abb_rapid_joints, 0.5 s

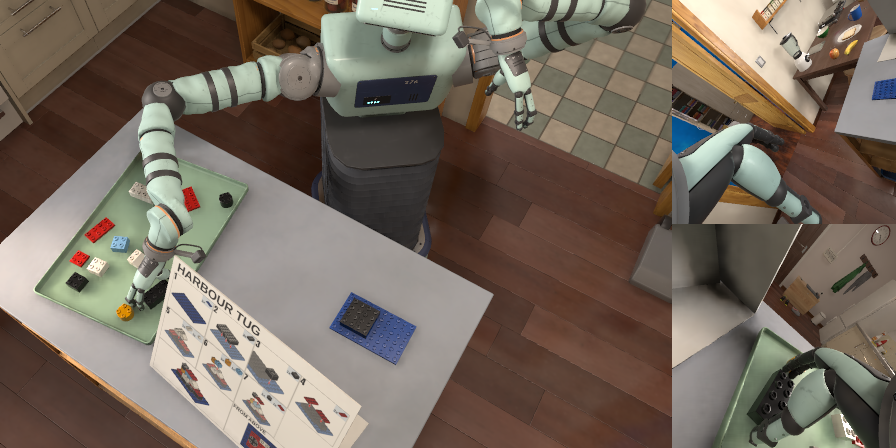R joints 56 97 -46 88 87 -80 92, 550 -578 24, 0 0 -100, 62 -79 0, 74, tips 13 -4 104, 17 83 105, 3 82 105. L joints 157 74 -82 117 164 -141 151, 382 158 334, 0 0 -100, -91 -42 0, 81, tips 13 10 103, 18 -89 104, 3 -90 105. Torso joints 144. Base. Camera 1121 -257 1199, -51 6 -86, 11 99 0
T_ROB_R: MoveAbsJ [56.1,96.8,-45.6,88.4,87.0,-79.8,92.1], vmax, fine, tool0;
T_ROB_R: g_MoveTo 74.2;
T_ROB_R: Set_thumb [13.0,-4.1,104.2];
T_ROB_R: Set_index [17.2,82.9,105.2];
T_ROB_R: Set_middle [2.9,82.5,104.9];
T_ROB_L: MoveAbsJ [157.3,73.7,-82.0,116.6,164.5,-140.6,151.4], vmax, fine, tool0;
T_ROB_L: g_MoveTo 80.6;
T_ROB_L: Set_thumb [12.8,10.3,103.3];
T_ROB_L: Set_index [17.8,-89.0,104.3];
T_ROB_L: Set_middle [3.5,-89.5,105.2];
Set_torso [144.3];
Set_base [0.0,0.0,0.0];

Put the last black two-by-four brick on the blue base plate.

T_ROB_R: g_MoveTo 45.4;
T_ROB_R: Set_thumb [13.2,6.7,104.2];
T_ROB_R: Set_index [17.8,72.6,105.2];
T_ROB_R: Set_middle [3.5,74.4,105.4];
T_ROB_L: Set_thumb [12.7,10.3,103.3];
